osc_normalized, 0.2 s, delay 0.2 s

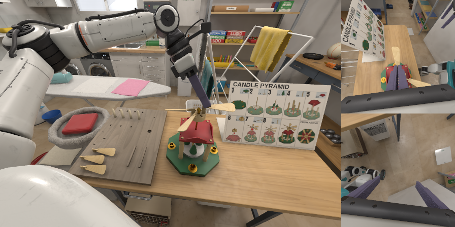R 222 -458 133, 0 0 -100, 1 -100 0, 128. L 503 124 275, 10 -54 -84, -90 -40 15, 3. Base. Head 31 39. Camera 143 45 511, 66 40 -63, 52 -85 0

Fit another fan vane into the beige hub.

[0.000, 0.000, 0.000, 0.000, 0.000, 0.000, -1.00, -0.018, -0.003, -0.010, 0.047, -0.102, 0.014, 1.00, 0.000, 0.000, 0.000, 0.000, 0.000]
